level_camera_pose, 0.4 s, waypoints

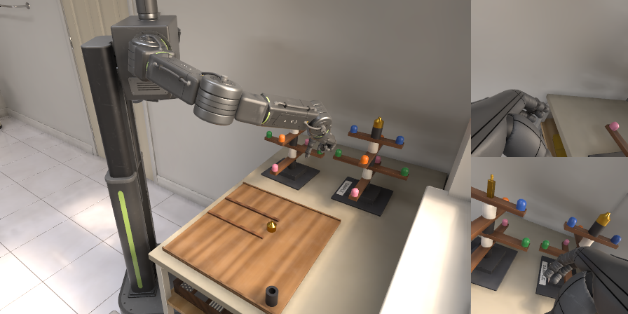R 250 502 928, -18 96 23, 79 0 61, 50, tips 13 8 105, 20 70 105, 5 71 105, -8 34 55, -18 33 49. L 22 542 1415, 64 51 -57, -58 -15 -80, 81, tips 13 10 103, 18 -89 104, 3 -90 105, -11 -90 102, -24 -88 86. Base. Camera 742, 0 49 87, 100 1 0
R563625482482596523579500561050t500500500i500500500m500500500r500500500l500500500 L506636604564551443442485420081t500500500i500500500m500500500r500500500l500500500 B500500500

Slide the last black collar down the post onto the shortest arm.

R554641445492593535598500521050m500501501
